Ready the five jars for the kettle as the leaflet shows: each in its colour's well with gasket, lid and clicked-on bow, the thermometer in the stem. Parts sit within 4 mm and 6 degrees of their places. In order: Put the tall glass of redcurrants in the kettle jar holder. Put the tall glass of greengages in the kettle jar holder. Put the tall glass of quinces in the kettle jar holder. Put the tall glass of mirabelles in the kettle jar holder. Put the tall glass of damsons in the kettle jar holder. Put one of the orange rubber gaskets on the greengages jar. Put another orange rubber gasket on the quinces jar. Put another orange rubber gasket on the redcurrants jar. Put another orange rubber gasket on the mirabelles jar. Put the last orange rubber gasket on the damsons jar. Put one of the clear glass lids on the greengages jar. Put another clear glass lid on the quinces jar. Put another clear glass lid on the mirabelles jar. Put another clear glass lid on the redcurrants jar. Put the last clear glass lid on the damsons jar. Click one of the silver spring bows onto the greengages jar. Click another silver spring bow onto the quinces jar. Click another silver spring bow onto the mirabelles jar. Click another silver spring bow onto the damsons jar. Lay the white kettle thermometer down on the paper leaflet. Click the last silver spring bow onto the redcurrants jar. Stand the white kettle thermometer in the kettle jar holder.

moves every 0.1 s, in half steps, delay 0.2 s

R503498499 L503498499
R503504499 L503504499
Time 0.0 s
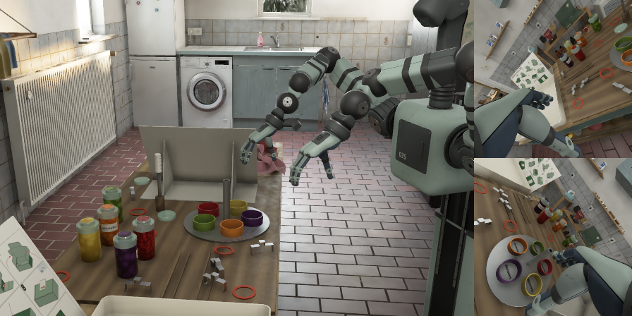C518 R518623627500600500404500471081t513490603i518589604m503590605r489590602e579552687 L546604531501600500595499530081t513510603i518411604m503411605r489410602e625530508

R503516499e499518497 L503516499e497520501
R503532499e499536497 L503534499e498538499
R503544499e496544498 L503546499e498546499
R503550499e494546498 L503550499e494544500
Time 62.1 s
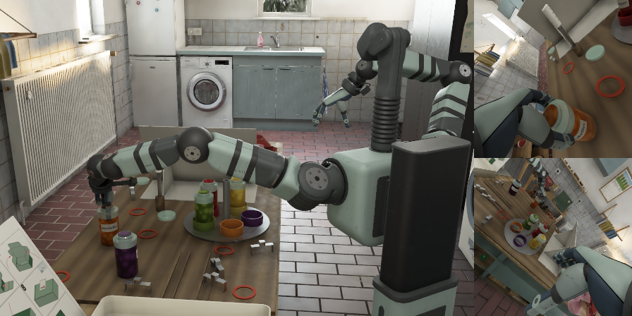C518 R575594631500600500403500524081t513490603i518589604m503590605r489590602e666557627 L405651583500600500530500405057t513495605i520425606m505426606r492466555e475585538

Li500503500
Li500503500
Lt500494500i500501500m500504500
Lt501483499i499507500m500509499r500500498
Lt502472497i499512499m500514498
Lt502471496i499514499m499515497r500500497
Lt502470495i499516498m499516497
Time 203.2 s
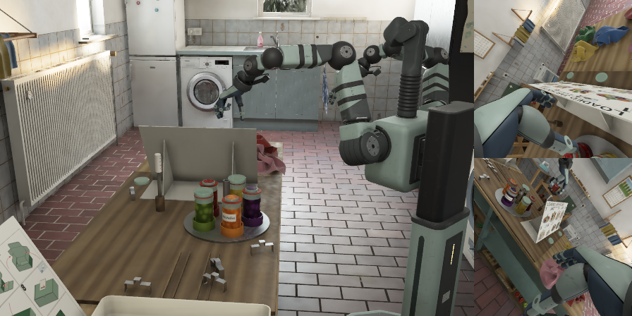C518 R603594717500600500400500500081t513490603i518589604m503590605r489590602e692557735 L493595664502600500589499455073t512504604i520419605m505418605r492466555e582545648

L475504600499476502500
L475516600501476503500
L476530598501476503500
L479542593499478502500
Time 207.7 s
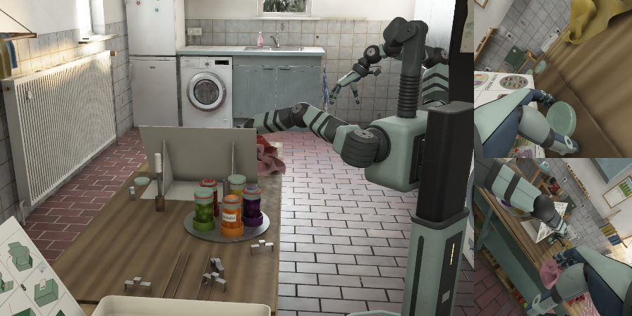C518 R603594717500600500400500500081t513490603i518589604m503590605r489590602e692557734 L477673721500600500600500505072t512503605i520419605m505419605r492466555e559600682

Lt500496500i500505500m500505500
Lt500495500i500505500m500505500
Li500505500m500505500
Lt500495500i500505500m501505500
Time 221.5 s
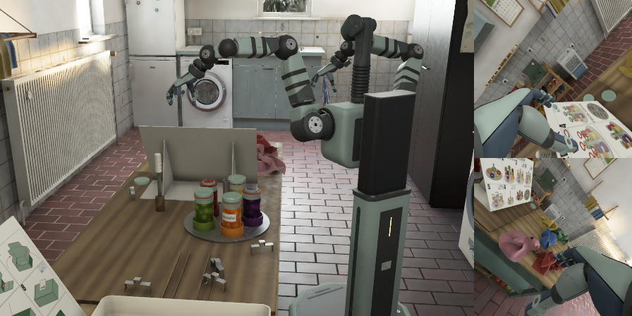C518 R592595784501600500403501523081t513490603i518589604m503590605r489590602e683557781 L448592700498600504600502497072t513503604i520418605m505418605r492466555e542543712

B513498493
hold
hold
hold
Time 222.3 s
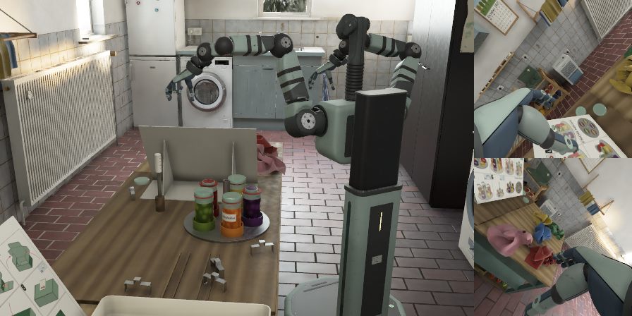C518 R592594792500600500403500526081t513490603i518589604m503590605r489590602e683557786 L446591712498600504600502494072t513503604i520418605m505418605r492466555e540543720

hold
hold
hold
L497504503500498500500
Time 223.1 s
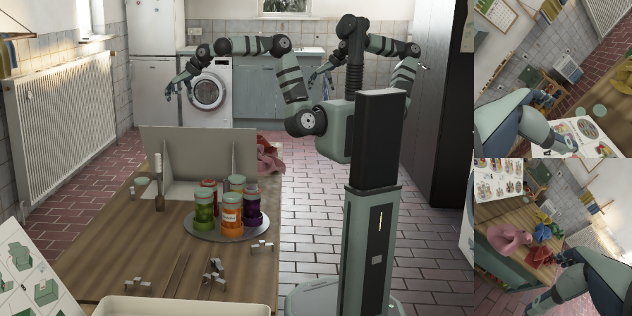C518 R592594792500600500403500526081t513490603i518589604m503590605r489590602e683557786 L445594713498600504600502497072t513503604i520418605m505418605r492466555e538544723

L468584519500488500500
L467592521500486500500
L467594521498486499500
L467594521498486499500
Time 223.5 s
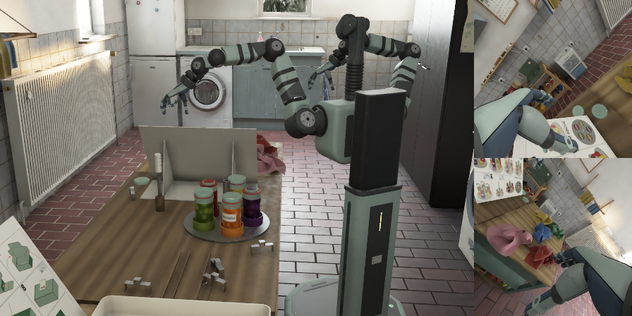C518 R592594792500600500403500526081t513490603i518589604m503590605r489590602e683557786 L438610717499600503600501506072t513503604i520418605m505418605r492466555e531550730

L467594521500488500500
L467594521500488500500e453558535
L468594519497488501500
L470594520497488501500
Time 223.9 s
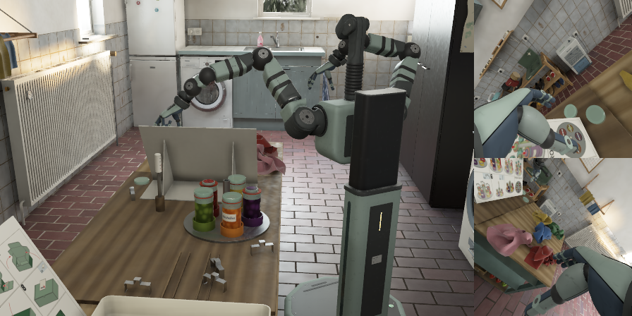C518 R592594792500600500403500526081t513490603i518589604m503590605r489590602e683557786 L431632722499600501599500516072t513503604i520418605m505418605r492466555e520561737

L472590521500488500500
L476578516500490500500
L483562510500492500500
L491544507500494500500
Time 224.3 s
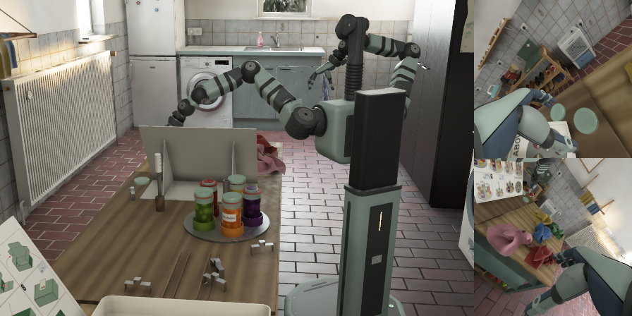C518 R592594792500600500403500526081t513490603i518589604m503590605r489590602e683557786 L423653726500600500597500525072t513503604i520418605m505418605r492466555e511575741

L496528505
L499516502499498502500
L502506501
hold
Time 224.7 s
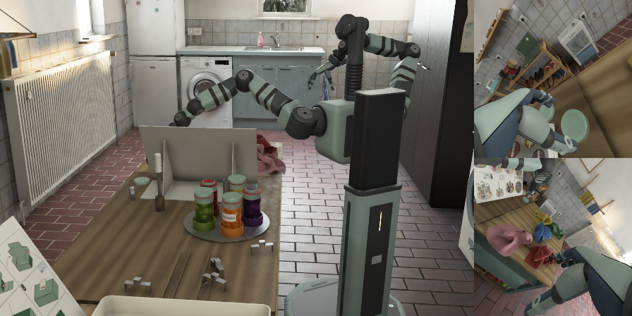C518 R592594792500600500403500526081t513490603i518589604m503590605r489590602e683557786 L421662728500600500596500529072t513503604i520418605m505418605r492466555e508580742

L503498499
hold
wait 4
L503508497
L505520498501500498500
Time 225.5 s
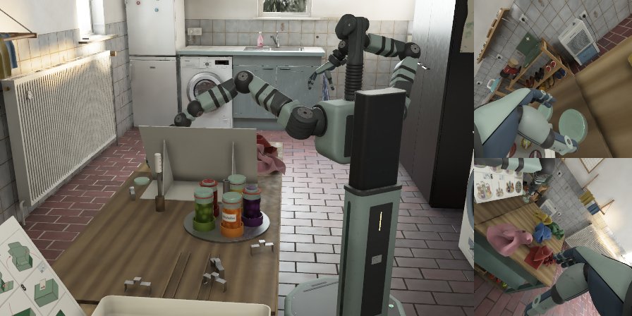C518 R592594792500600500403500526081t513490603i518589604m503590605r489590602e683557786 L421663728499600499596501529072t513503604i520418605m505418605r492466555e508580742

L506528496
L506532496
L504528495
L503522499
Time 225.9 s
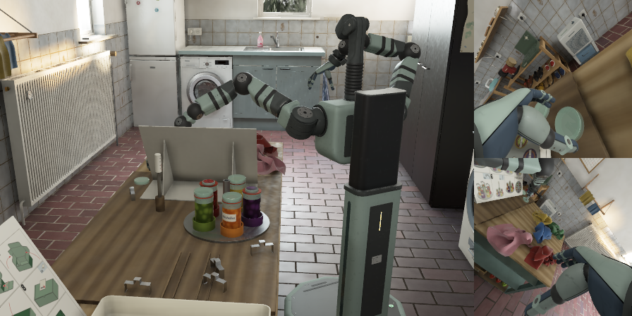C518 R592594792500600500403500526081t513490603i518589604m503590605r489590602e683557786 L422668727500600499596500529072t513503604i520418605m505418605r492466555e506583743

L503516499
L503508499
hold
hold
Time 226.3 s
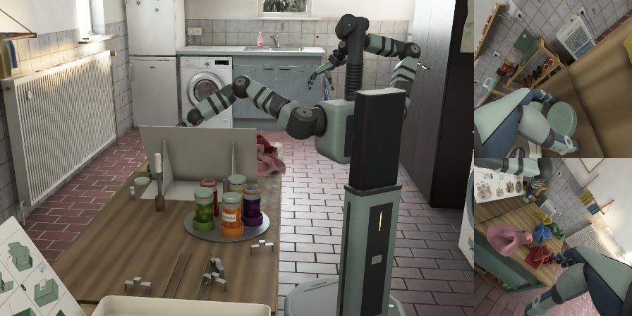C518 R592594792500600500403500526081t513490603i518589604m503590605r489590602e683557786 L422672727500600499596500529072t513503604i520418605m505418605r492466555e505586743

Lt500496500i500505500m500504500
Lt500495500i500507500m500505500
Lt500495500m500505500
L503500499t500495500i500507500m500505500
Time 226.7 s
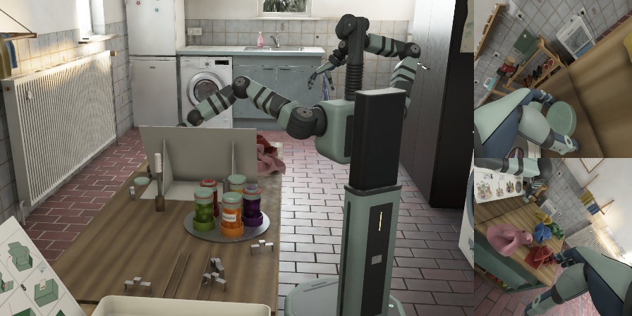C518 R592594792500600500403500526081t513490603i518589604m503590605r489590602e683557786 L422673727500600499596500529066t513500605i520422605m505420605r492466555e505586743

Lt500495500i500507500m500505500
Lt500495500i500506500m500505500
Lt499500500i500501500m500505500
Lt500501500m500505500
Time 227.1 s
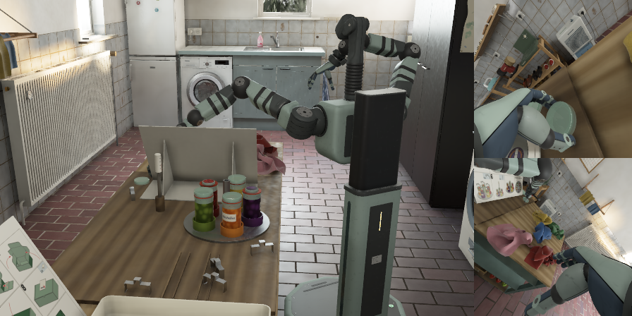C518 R592594792500600500403500526081t513490603i518589604m503590605r489590602e683557786 L422673727500600499596500529057t513496604i520428605m505424605r492466555e505586743

Lm500505500
Lm500505500
hold
Lt500498500i499502500m500500501
Lt500493500i499504500m500502500
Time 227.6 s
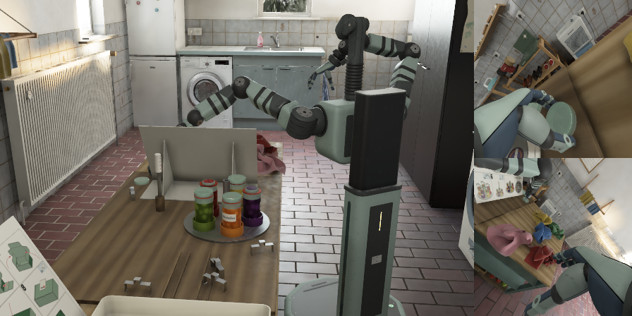C518 R592594792500600500403500526081t513490603i518589604m503590605r489590602e683557786 L422673727500600499596500529057t513498604i520428605m505428605r492466555e505586743

Lt500489500i499506500m500504500r500500498
Lt500487500i500506500m500505500
Lm500506500r500500497
Lt501488500i500508500m500507500
Li499508500r500500498
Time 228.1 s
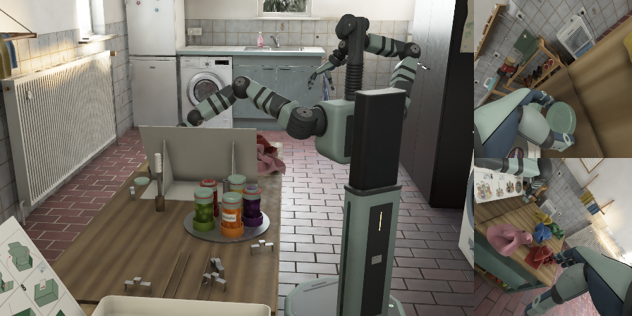C518 R592594792500600500403500526081t513490603i518589604m503590605r489590602e683557786 L422673727500600499596500529054t512495605i520429605m505428605r492466553e505586743

Lm500507499r500500498
hold
Lr500500498
L503494499
L503482499r500500498
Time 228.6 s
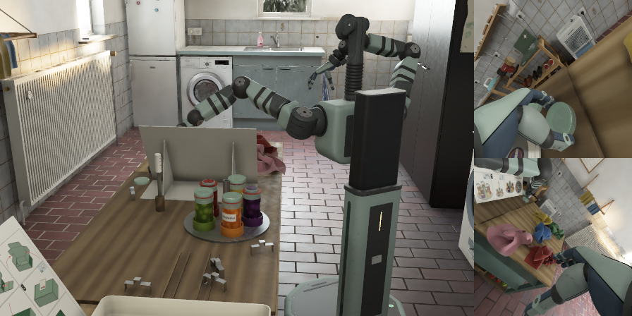C518 R592594792500600500403500526081t513490603i518589604m503590605r489590602e683557786 L422673727500600499596500529053t512495605i520429605m505429605r492466551e505586743

L501462498
L503442499500498500500
L506422496r500499499e520462498
L506404492500496500500e526454496
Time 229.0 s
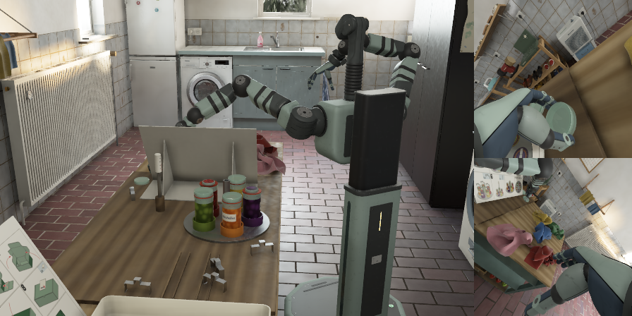C518 R592594792501600500403500526081t513490603i518589604m503590605r489590602e683557786 L422668727500600499595500530053t512495605i520430605m505429605r492466549e507581742

L506396490500494500500
L511394485500494500500
L514394478500494500500r499499499
L517396470500492500500
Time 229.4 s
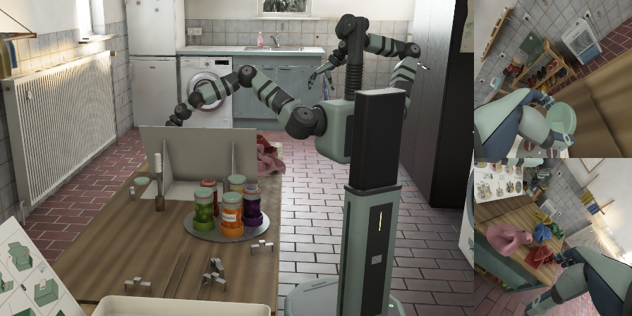C518 R592594792500600500403500526081t513490603i518589604m503590605r489590602e683557786 L423647726500600500594500533053t512495605i520430605m505429605r492465548e513570740

L521400465500490500500
L526404459500490500500
L530410450500488500500
L534416440500486500500
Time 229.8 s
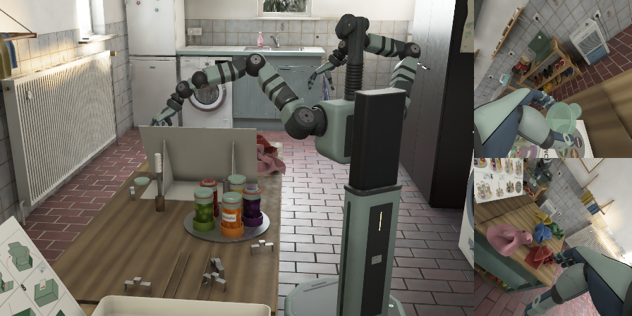C518 R592594792500600500403500526081t513490603i518589604m503590605r489590602e683557786 L426625719500600500592500539053t512495605i520430605m505429605r491464547e521559735

L537424433498484499500
L541432428498484499500e530476486
L546444422500484500500
L547452418500482500500
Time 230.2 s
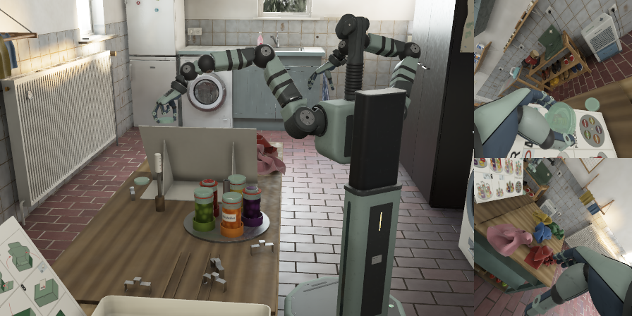C518 R592594792500600500403500526081t513490603i518589604m503590605r489590602e683557786 L434608706500600500587500549053t512495605i520430605m505429605r491464547e528552730

L549458414500480500500
L550466412500482500500
L551474409498482499500
L551482409498480499500
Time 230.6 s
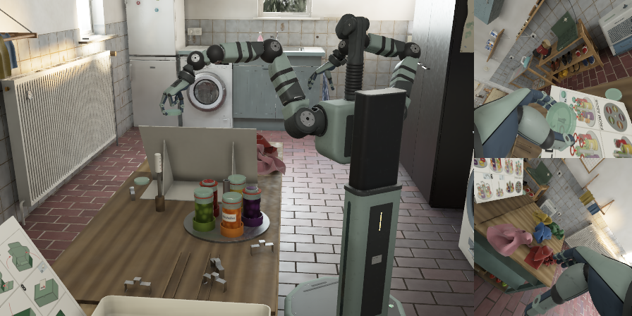C518 R592594792500600500403500526081t513490603i518589604m503590605r489590602e683557786 L444598688500600500580500560053t512495605i520430605m505429605r491464547e534547725

L551488409500480500500
L551494409500482500500e502494486
L554502408500482500500
L553512409500480500500
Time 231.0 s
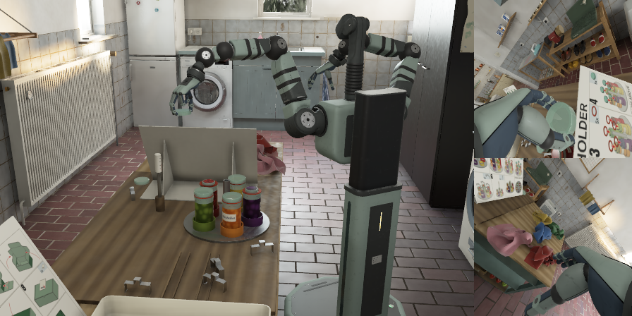C518 R592594792500600500403500526081t513490603i518589604m503590605r489590602e683557786 L455594668500600500570500571053t512495605i520430605m505429605r491464547e536544721

L550524411500480500500
L549536414498482499500
L544550421498484499500
L540564430500484500500
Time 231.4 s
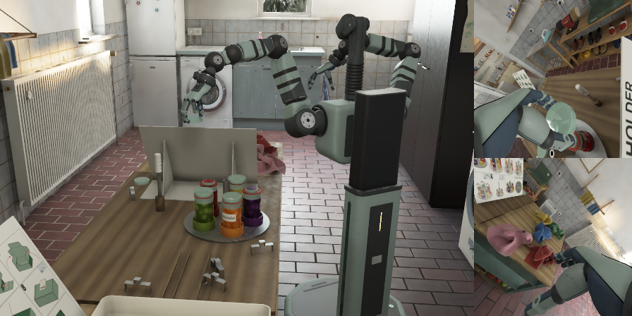C518 R592594792500600500403500526081t513490603i518589604m503590605r489590602e683557786 L466598648500600500559500581053t512495605i520430605m505429605r491464547e534543716

L533578442500486500500
L525590456500490500500e449522483
L519592471500492500500e438530492
L512588481e448528489
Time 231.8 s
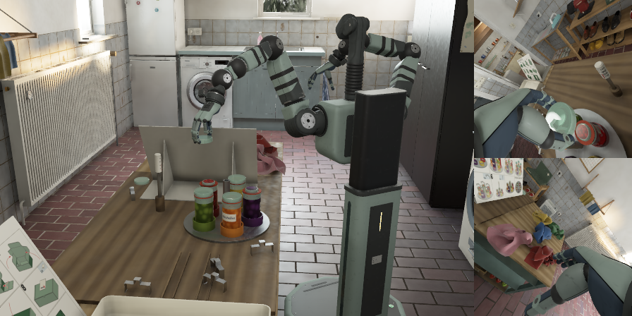C518 R592594792500600500403500526081t513490603i518589604m503590605r489590602e683557786 L474614634501600500550500587053t512495605i520430605m505429605r491464547e526546710

L508576490499498502500
L507558494500498500500
L503538497500498500500
L503524499e480514500
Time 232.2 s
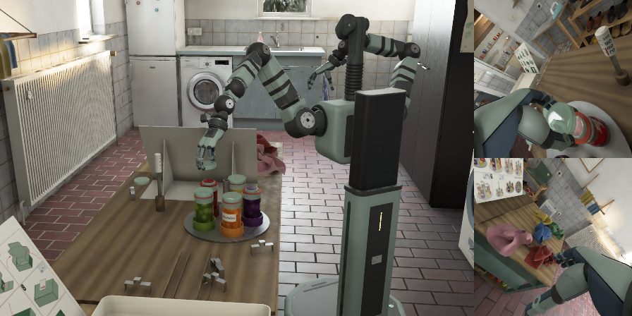C518 R592594792501600500403500526081t513490603i518589604m503590605r489590602e683557786 L476632630501600500547500588053t512495605i520430605m505429605r491464547e517551707

L503512499e485512505
hold
hold
hold
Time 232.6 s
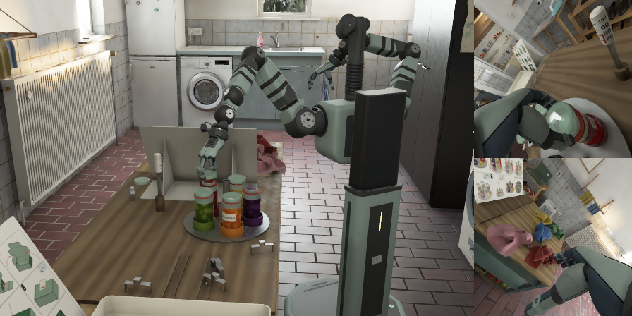C518 R592594792500600500403500526081t513490603i518589604m503590605r489590602e683557786 L476637630501600500546500589053t512495605i520430605m505429605r491464547e514553707

hold
hold
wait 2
L504508500501500503500
L507516499502500505500
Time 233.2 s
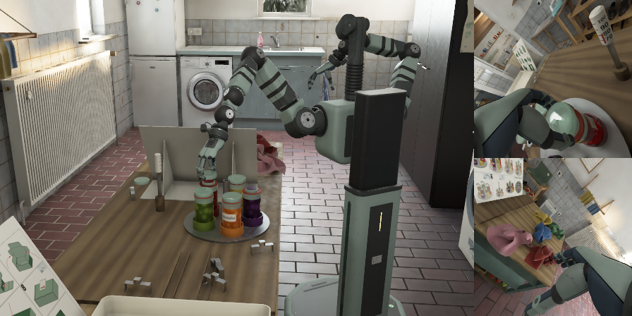C518 R592594792500600500403500526081t513490603i518589604m503590605r489590602e683557786 L476637630501600500546500589053t512495605i520430605m505429605r491464547e515553707

L507522499502500505500e490508494
L505522498e483514499
L503516499e481516503
L502510501e484514506
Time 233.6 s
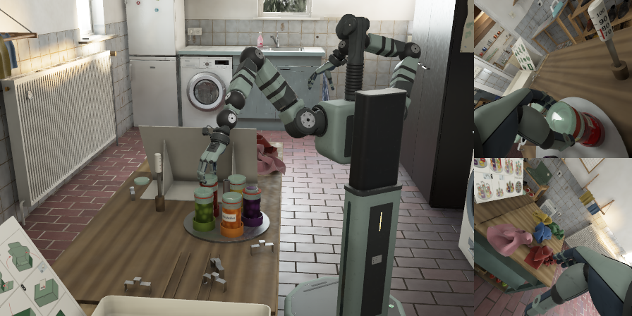C518 R592594792500600500403500526081t513490603i518589604m503590605r489590602e683557786 L477642630498600501546501589053t512495605i520430605m505429605r491464547e512555705

Le492508503
L504500500
hold
hold
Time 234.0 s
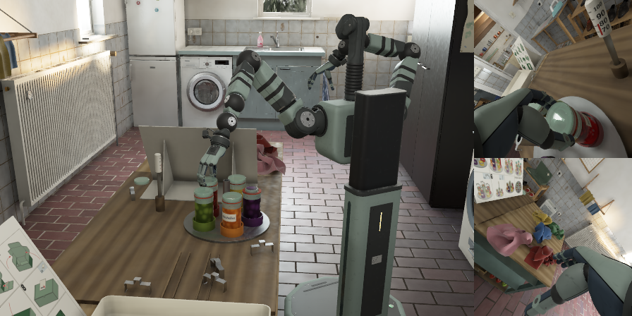C518 R592594792500600500403500526081t513490603i518589604m503590605r489590602e683557786 L477643630498600500547501588053t512495605i520430605m505429605r491464547e510556706

Lt500490500i500505500m500504500
Lt500497500i500502500m500501500
Lt500501500i500499500m500499500
hold
Lt500501500i500499500m500499500
Lt500501500i500499500m500499500
Lt500503500i500497500m500497500
Lt500506500i500492500m500492500r500501502
Lt500506500i499491500m500492500r500501504
Lm500494500r501501504
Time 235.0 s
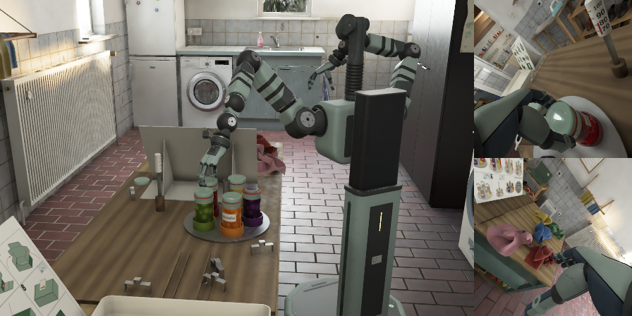C518 R592594792500600500403500526081t513490603i518589604m503590605r489590602e683557786 L477643630498600501547500589060t512499605i521426605m505426605r491464547e510556706

Lt500501500r501501505
Lr500501505
hold
L503488499r500500502
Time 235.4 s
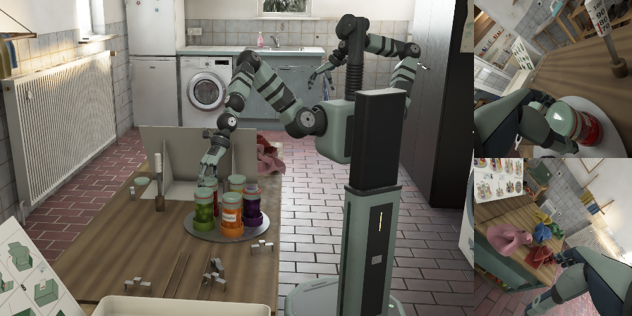C518 R592594792500600500403500526081t513490603i518589604m503590605r489590602e683557786 L477643630498600501547501589073t512504605i520418605m505419605r492466552e510556706

L503474499
L503454499
L503434499
L499414502500502500500
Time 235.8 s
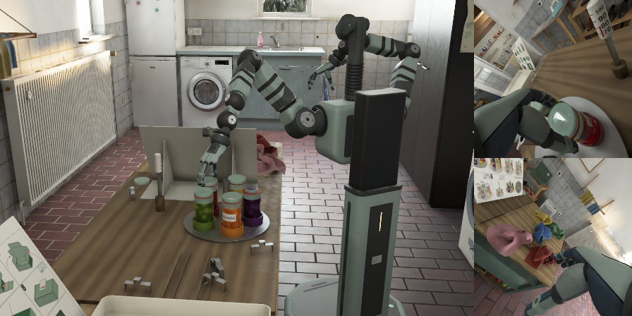C518 R592594792501600500403500526081t513490603i518589604m503590605r489590602e683557786 L477639630498600501546500589072t512504605i520418605m505419605r492466555e513554708

L498402506
L491398511500502500500
L483400519500504500500e532484522
L471406533501504498500
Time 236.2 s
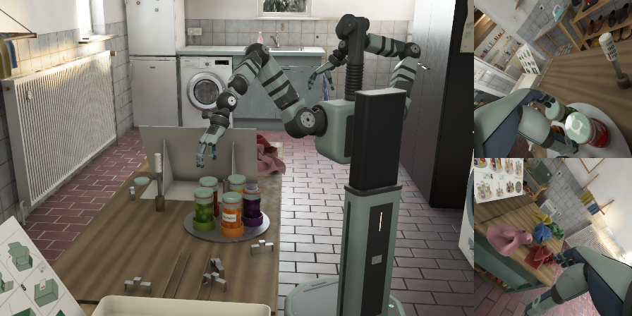C518 R592594792500600500403500526081t513490603i518589604m503590605r489590602e683557786 L476620631498600500547501588073t512504605i520418605m505419605r492466555e522549712

L459418546501504498500
L450434557500506500500
L443448565500506500500
L436460571500506500500
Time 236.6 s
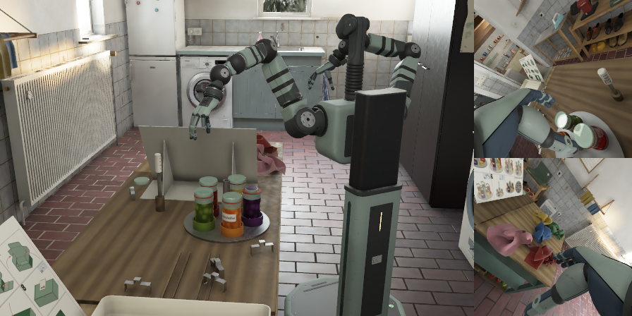C518 R592594792500600500403500526081t513490603i518589604m503590605r489590602e683557786 L468601640499600501550500587073t512504605i520418605m505419605r492466555e527547717

L434472574500506500500
L433482576500504500500
L432488575500504500500
L432494575500506500500
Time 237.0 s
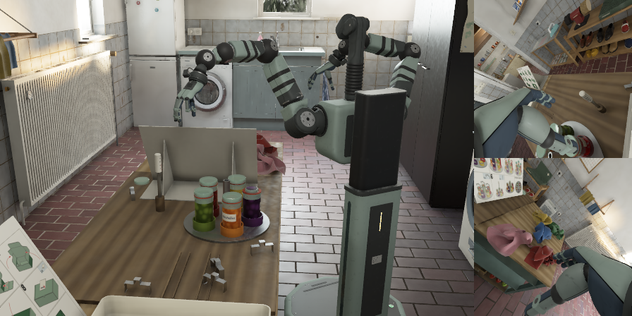C518 R592594792500600500403500526081t513490603i518589604m503590605r489590602e683557786 L454593656499600500554500584073t512504605i520418605m505419605r492466555e526549720

L432498575
L433504576500504500500
L433510576500506500500
L433518576500506500500
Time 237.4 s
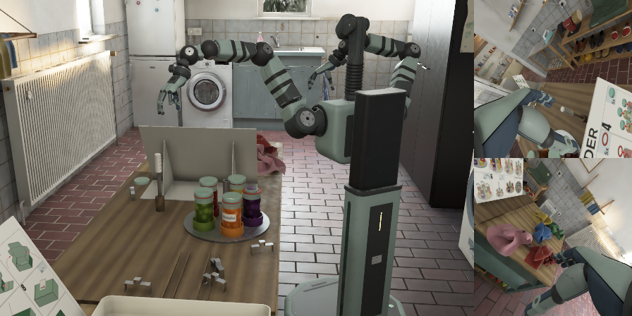C518 R592594792500600500403500526081t513490603i518589604m503590605r489590602e683557786 L438593673500600500556500583073t512504605i520418605m505419605r492466555e520552721

L434524574499506502500
L437534569
L440546566502504501500
L447560560502506501500
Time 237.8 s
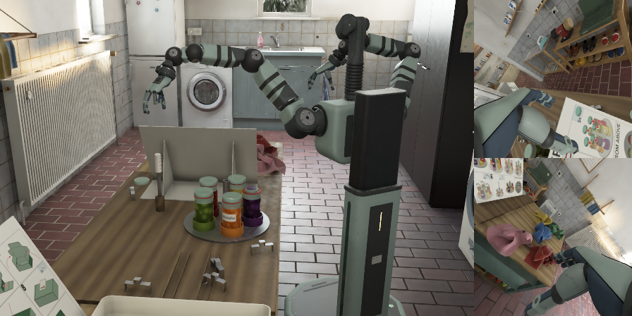C518 R592594792500600500403500526081t513490603i518589604m503590605r489590602e683557786 L422598690500600499560501580073t512504605i520418605m505419605r492466555e510560721

L454572552
L464582544500504500500
L473590534500504500500
L480596522
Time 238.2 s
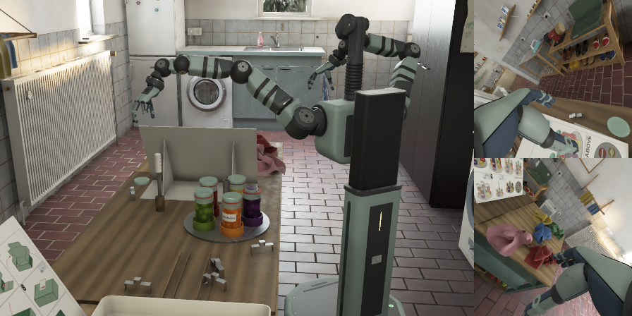C518 R592594792500600500403500526081t513490603i518589604m503590605r489590602e683557786 L410612703500600499562500578073t512504605i520418605m505419605r492466555e501572722

L487600516502502501500
L492602510
L495602507500502500500
L498598504e485556515
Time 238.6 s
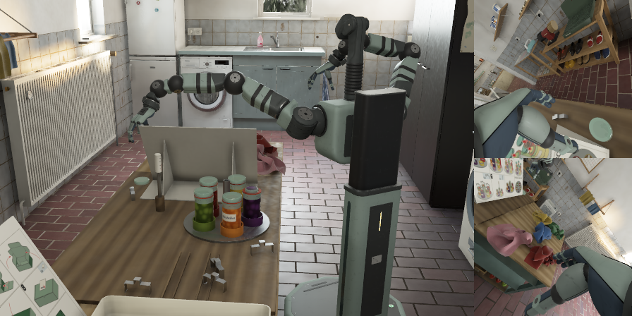C518 R592594792500600500403500526081t513490603i518589604m503590605r489590602e683557786 L406634708500600500564500577073t512504605i520418605m505419605r492466555e497582725

L499588502
L500570500
L503550499
L503532499501502503500
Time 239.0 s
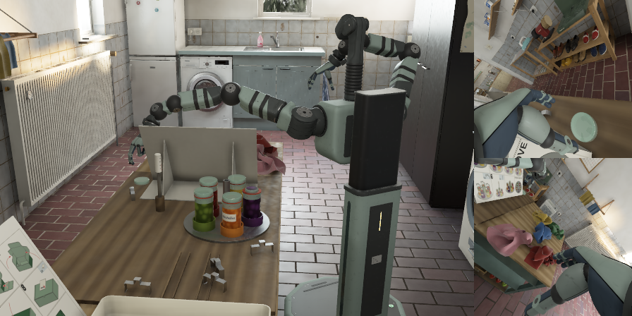C518 R592594792500600500403500526081t513490603i518589604m503590605r489590602e683557786 L405656709501600499564500577073t512504605i520418605m505419605r492466555e494593728

L504520500
L504508500500500500500
hold
L503498499
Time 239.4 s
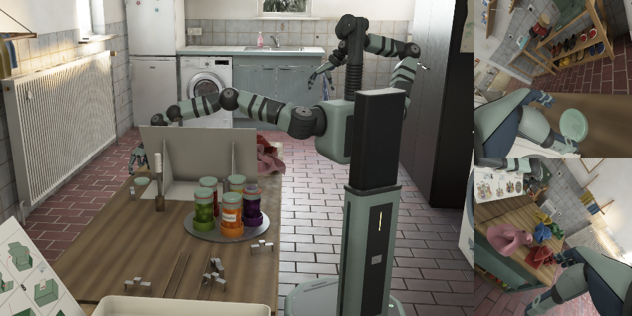C518 R592594792500600500403500526081t513490603i518589604m503590605r489590602e683557786 L405663708500600500565501576073t512504605i520418605m505419605r492466555e493595728

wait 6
L504496500
hold
hold
L503498499
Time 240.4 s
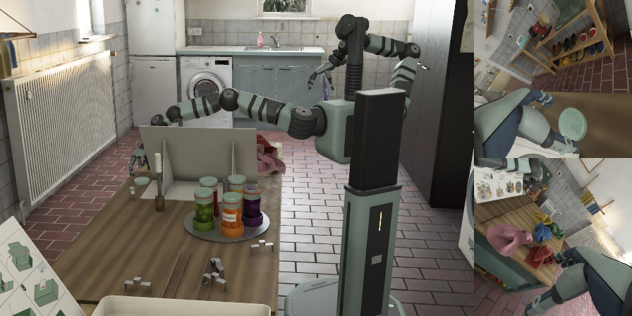C518 R592594792500600500403500526081t513490603i518589604m503590605r489590602e683557786 L405663709500600499564500576073t512504605i520418605m505419605r492466555e493595728

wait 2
L503508499
L503518497
L503528497
L503532497
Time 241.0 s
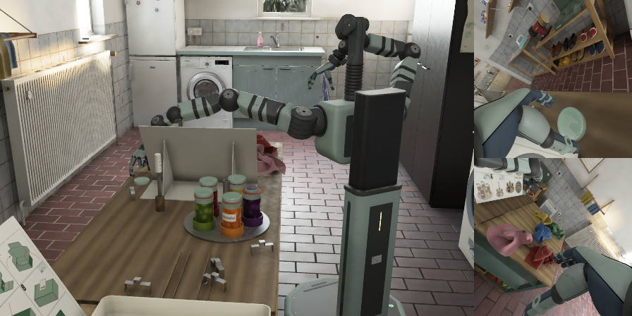C518 R592594792500600500403500526081t513490603i518589604m503590605r489590602e683557786 L405665708500600499564500576073t512504605i520418605m505419605r492466555e493596728

L503528497
L503520499
L503514499
L503508499
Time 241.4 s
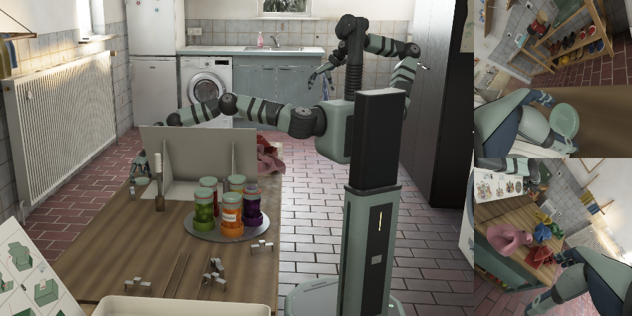C518 R592594792500600500403500526081t513490603i518589604m503590605r489590602e683557786 L405671708500600499564500576073t512504605i520418605m505419605r492466555e492600728

hold
L504500500
hold
L503500499
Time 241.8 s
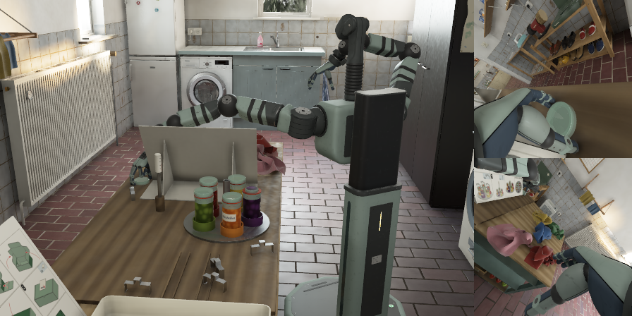C518 R592594792500600500403500526081t513490603i518589604m503590605r489590602e683557786 L405673708500600499565501576073t512504605i520418605m505418605r492466555e492601728

Lt500498500i500502500m500502500
Lt500495500i500505500m500506500
hold
Lt500496500i500505500
Lt500496500i500505500m500506501
Lt500496500i500505500
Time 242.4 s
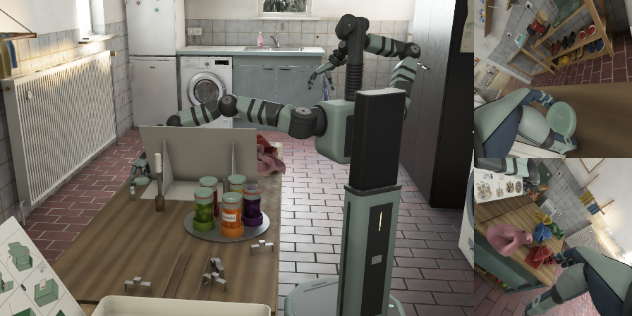C518 R592594792500600500403500526081t513490603i518589604m503590605r489590602e683557786 L405673708500600499564501576063t513498605i519424605m505422605r492466555e492601728

Lt500496500i500505500m500505501
Lt500496500i500505500m500505500
Lt500501500i501500500m500505500
Li500499500
Lm500505500
